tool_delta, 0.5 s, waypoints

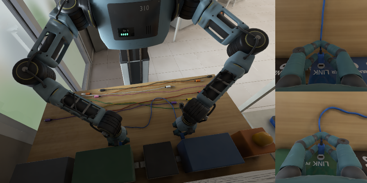R -111 633 168, 0 100 0, 98 0 17, 0, tips 19 -4 131, 19 6 132, -19 14 131, -19 -13 131. L 193 627 210, 0 100 0, 99 0 11, 0, tips 19 3 131, 19 -6 132, -19 -14 131, -19 13 131. Base. Camera 674, -3 81 59, 100 4 0

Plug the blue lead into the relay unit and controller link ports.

R479499498500500500500t500527481i500460468m500461473r500538474 L479501497500500500500t500471479i500540467m500539473r500462473 B501501500
